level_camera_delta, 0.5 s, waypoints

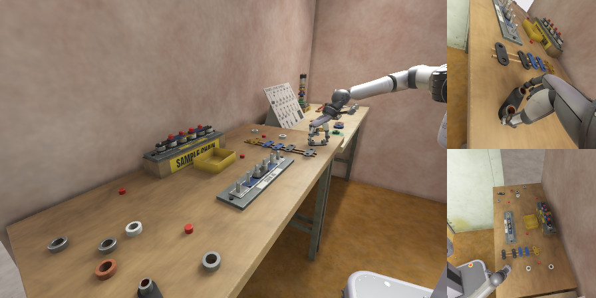R 398 321 833, 1 99 -16, -100 0 -5, 45, tips 12 0 105, 13 78 106, 5 37 58, -8 34 52. Base. Camera 340, -2 38 93, 100 6 0

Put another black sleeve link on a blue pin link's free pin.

R480457485500492500485t500509501i500491501m500500496r500501497 B500500500
